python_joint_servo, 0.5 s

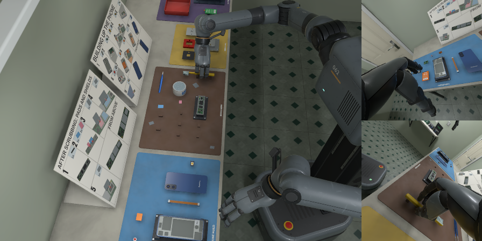R joints -9 69 9 95 103 -79 -76, 430 -481 854, 3 -3 -100, 32 95 -1, 17, tips 17 30 124, 25 64 125, 6 63 125, -13 40 65. L joints 101 92 -96 109 -96 55 -136, 561 239 1066, 0 0 -100, -100 0 0, 96, tips 17 13 122, 29 -106 123, 6 -107 125, -18 -107 121. Torso joints 651. Camera 841 580 2074, -16 -56 -82, -96 28 -1
right.servo_j([-0.165, 1.196, 0.151, 1.660, 1.804, -1.374, -1.334])
right.gripper.move(0.017)
right.move_thumb(0.017, 0.030, 0.124)
right.move_index(0.025, 0.064, 0.125)
right.move_middle(0.006, 0.063, 0.125)
right.move_ring(-0.013, 0.040, 0.065)
left.servo_j([1.765, 1.602, -1.675, 1.910, -1.681, 0.951, -2.377])
left.gripper.move(0.096)
left.move_thumb(0.017, 0.013, 0.122)
left.move_index(0.029, -0.106, 0.123)
left.move_middle(0.006, -0.107, 0.125)
left.move_ring(-0.018, -0.107, 0.121)
torso.move(0.651)

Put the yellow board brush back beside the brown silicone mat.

right.servo_j([-0.141, 1.227, 0.166, 1.656, 1.836, -1.430, -1.291])
right.move_ring(-0.013, 0.040, 0.066)
